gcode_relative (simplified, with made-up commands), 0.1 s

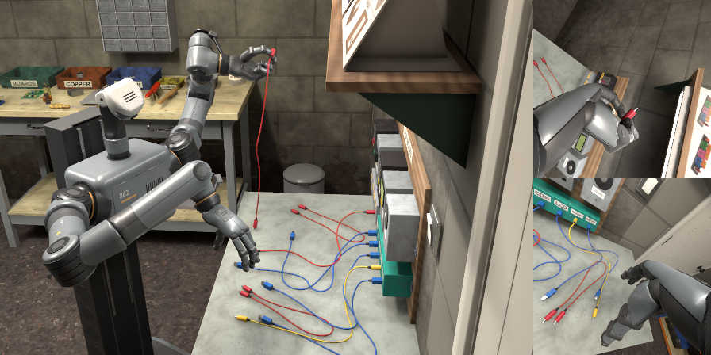R 503 -50 201, 0 0 -100, 100 0 0, 96, tips 17 -13 122, 29 106 123, 6 107 125, -18 107 121. L 335 390 581, 90 26 36, -8 -70 71, 0, tips 31 -34 107, 25 -55 110, 6 -45 64, -14 -43 56. Base. Camera 1256 -959 1002, -52 73 -45, 82 57 -3

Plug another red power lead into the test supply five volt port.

T2 G91 G1 X3.7 Y-3.0 Z-9.5 A0.1 B1.7 C-1.2 S0.4
